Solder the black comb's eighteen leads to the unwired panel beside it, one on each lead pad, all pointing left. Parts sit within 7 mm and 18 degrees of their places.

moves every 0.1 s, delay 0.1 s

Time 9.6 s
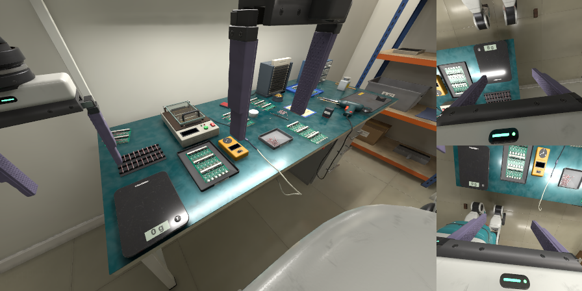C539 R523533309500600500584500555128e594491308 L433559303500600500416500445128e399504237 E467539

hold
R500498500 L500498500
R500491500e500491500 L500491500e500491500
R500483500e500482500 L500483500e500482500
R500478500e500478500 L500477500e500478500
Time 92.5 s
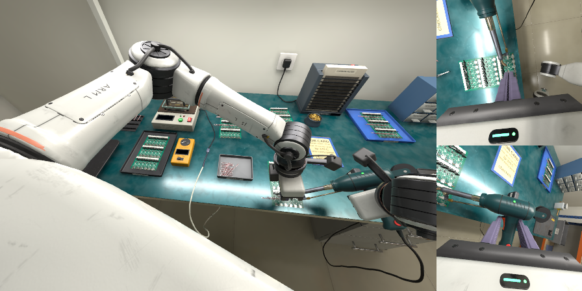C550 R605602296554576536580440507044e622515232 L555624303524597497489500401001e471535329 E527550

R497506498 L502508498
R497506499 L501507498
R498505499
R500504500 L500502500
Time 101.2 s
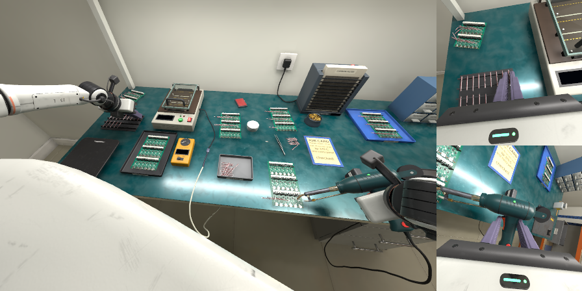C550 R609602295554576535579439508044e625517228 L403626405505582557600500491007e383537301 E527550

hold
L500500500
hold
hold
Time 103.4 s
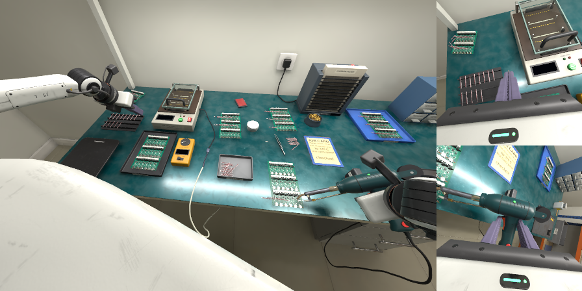C550 R609602295554576535579439508044e624517228 L415612395511583554598500479001e377536292 E527550

L552501466496515500500
L550501466496516500500
L549501467496516501500
L548501468497515502500
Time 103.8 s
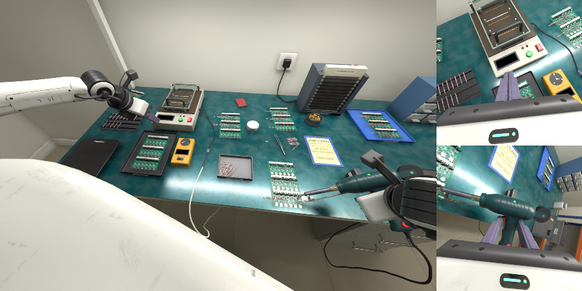C550 R609602295554576535579439508044e625517228 L438612380522586546590500457001e377536292 E527550

L547501469497515502500
L545501469496515501500
L544501469496515501500
Re500501500 L543501470497516502500e515496521
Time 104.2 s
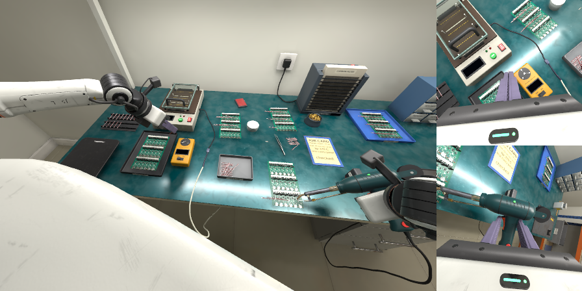C550 R609602295554576535579439508044e624517228 L459612366528589536578500438001e381536298 E527550

L543500470498516503500
L543499470498515503500
L543501469497515502500
L543501470497515502500
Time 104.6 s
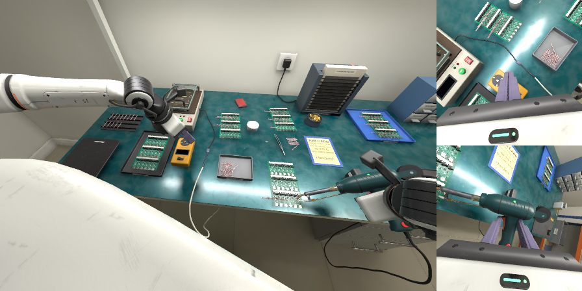C550 R609602295554576535579439508044e625518228 L478613353532591526561501421001e388535308 E527550

Re500500499 L543501470498515502500e533496528
L544500470498515503500
L544499469498515503500
L544500469499515503500
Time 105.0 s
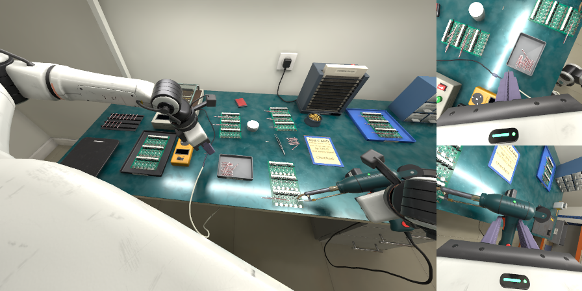C550 R609601295554576535579439508044e625517228 L497612339532593515542500409001e403533321 E527550

L544501468499515503500
L546500467499515503500e552496519
L548500467499515503500e558496515
L550500466499515503500e560498511
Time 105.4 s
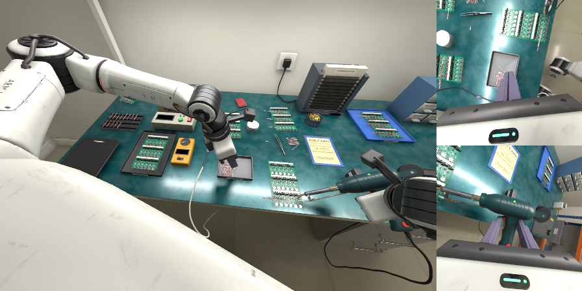C550 R609602295555576535579439508044e625517228 L517613325529595506520500402001e425533331 E527550

L551501465499515502500e563500504
L552504466500514502500
L552509468500513502500
L547513475500508501500
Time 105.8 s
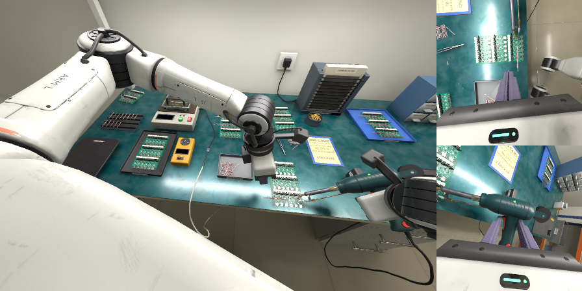C550 R609601295554576535579439508044e625517227 L540613310525597499497500400001e453531333 E527550

L537520483
L525520492
L515516498
L507509501
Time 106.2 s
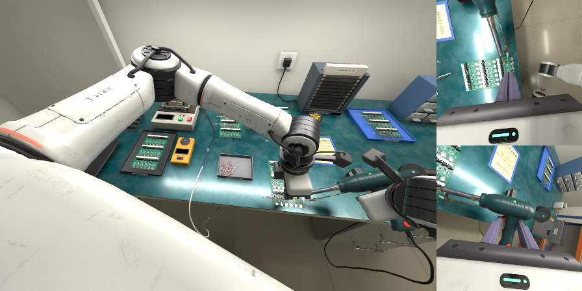C550 R609601295554576535579439508044e624517227 L557620302523597497490499401001e472537329 E527550

hold
hold
hold
hold
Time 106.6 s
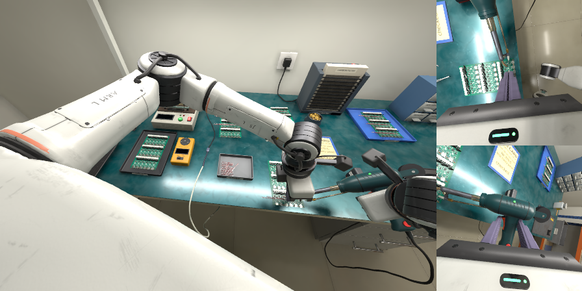C550 R609601295554576535579439508044e625517227 L559623302524597497490500400001e474539328 E527550

R498501500 L501503500
R497503501 L503506500
R497505501 L503507499
R498506500 L501506499
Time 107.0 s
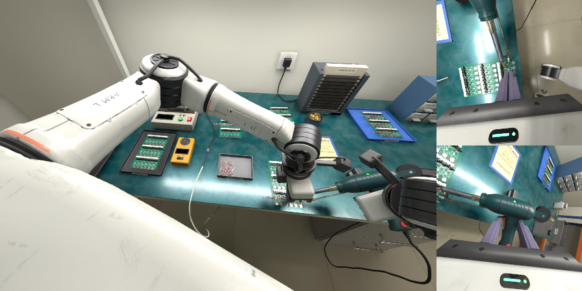C550 R608602295554576536579439508044e624517228 L560624302524597497490500400001e474540328 E527550

R499505500 L500504500
R499503500
hold
hold
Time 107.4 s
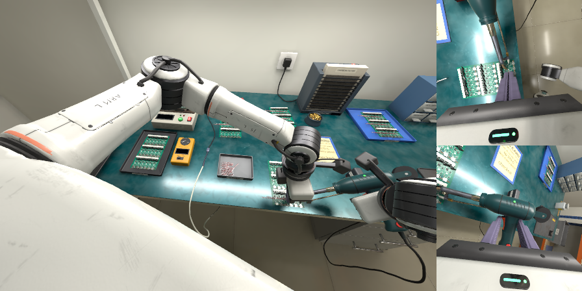C550 R608604295554576536579440508044e624519230 L560625302524597497490500400001e475540328 E527550

hold
hold
hold
hold
hold
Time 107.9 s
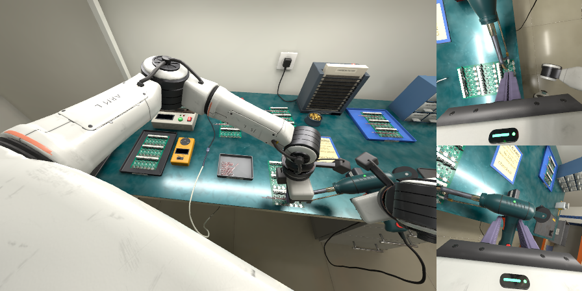C550 R608604295554576536579440508044e624519229 L560625302524597497490500400001e475540328 E527550

hold
hold
hold
hold
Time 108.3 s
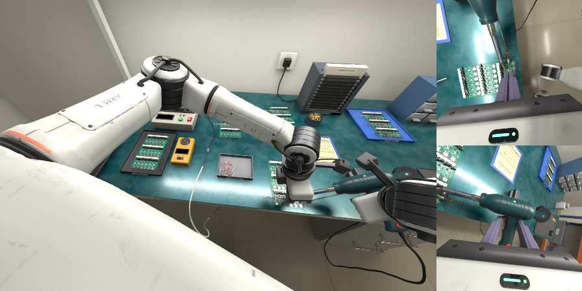C550 R608604295554576536579440508044e624519230 L560625302524597497490500400001e475540328 E527550

hold
hold
R500499500
R503495500
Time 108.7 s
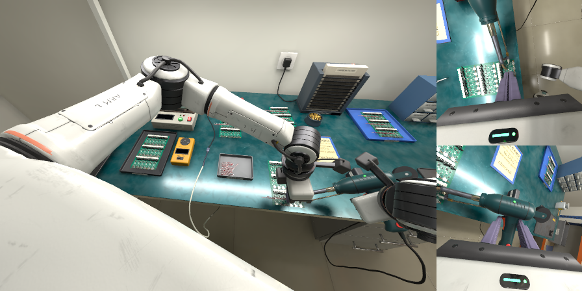C550 R608604295554576536579440508044e624519230 L560625302524597497490500400001e475540328 E527550

R506491499
R511491499501500500500
R513494499
R509497499
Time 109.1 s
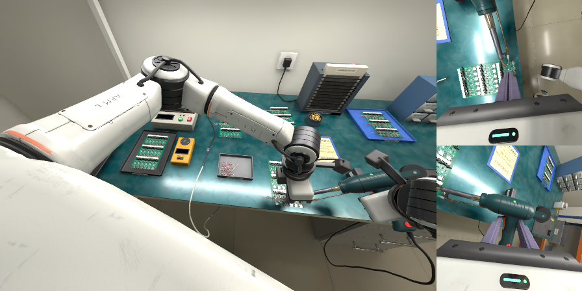C550 R612601295554576536579440508044e625518226 L560625302524597497490500400001e475540328 E527550

hold
R500499500
hold
hold
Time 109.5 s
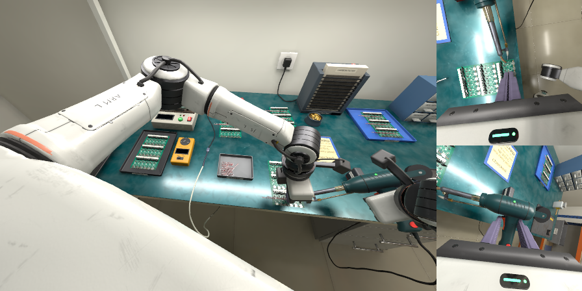C550 R613601294554576536579440508044e626518224 L560625302524597497490500400001e475540328 E527550

hold
hold
hold
hold
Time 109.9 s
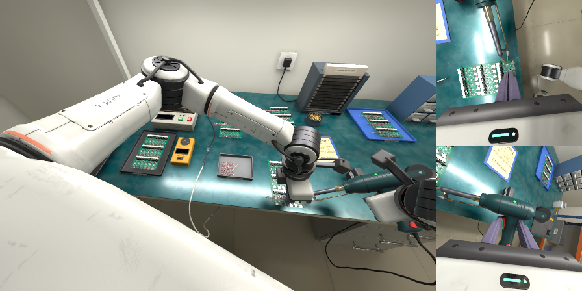C550 R613601294554576536579440508044e626518224 L560625302524597497490500400001e475540328 E527550

hold
R500499500500500500508 L500502500500500500510
L500502500500500500507
hold
hold
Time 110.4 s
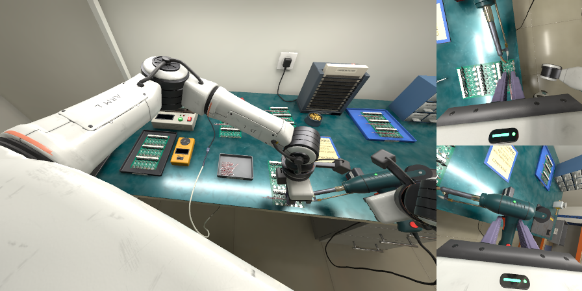C550 R613601294554576536579440508044e626518224 L560626302524597497490500400011e475541328 E527550

R500499500500500500508
hold
L499497500
L497487500
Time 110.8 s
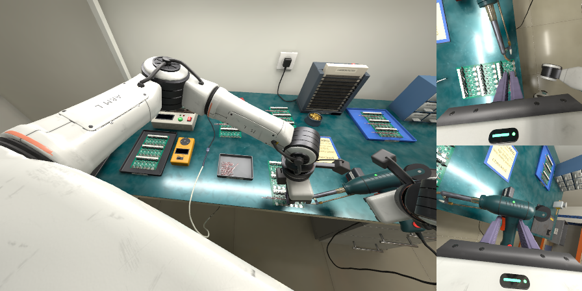C550 R613601294554576536579440508046e626517223 L560626302524597497490500400007e475541328 E527550

L491479503500499500500
L479473507500497500500
L467473515500494499500
L456481525500491498500
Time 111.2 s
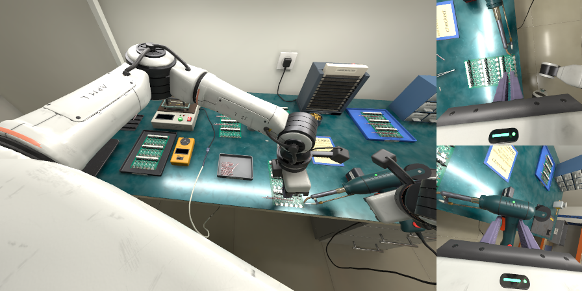C550 R613601294554576536579440508046e626517223 L553616305525597498494500400007e469536330 E527550

L448490534500488497500
L446496538500486497500e432495504
L446499539500485497500e435496497
L448500539500485498500
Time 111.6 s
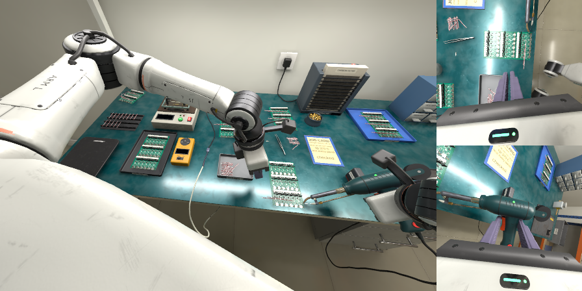C550 R613601294554576536579440508046e626518223 L531612319530595504513500401007e443532333 E527550

L449500538501485498500
R500499500 L450500537501485497500
L450500535501484497500
L451500534502484498500
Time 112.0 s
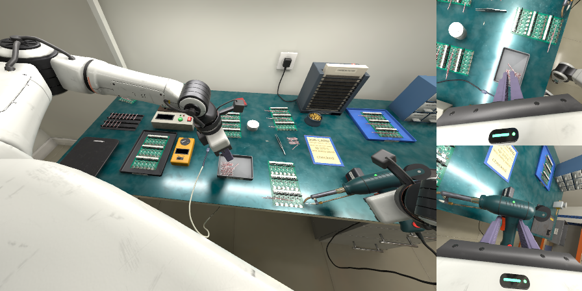C550 R613601294554576536579440508046e626518223 L508612336533594512535500406007e415533327 E527550

L451500532502485498500e458500473
L450500531502485497500e461500471
L450499530502485497500
L450500528502485498500
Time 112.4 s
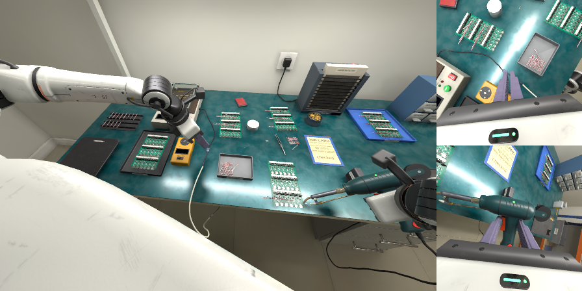C550 R613601294554576536579440508046e626518223 L486612350533592522556500417007e395534315 E527550

L449500527502484498500
L448500527503484498500
L448499526503485498500
L446499524503485498500
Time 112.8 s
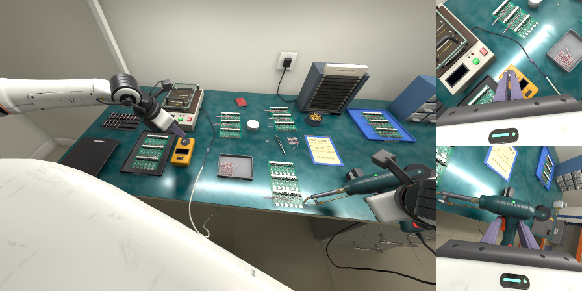C550 R613601294554576536579440508046e626518223 L463612362530589533574500433007e383536301 E527550

L445500523503484498500
L443500523503484499500
L442499522503485499500e490503475
L440499521503485499500e491504476
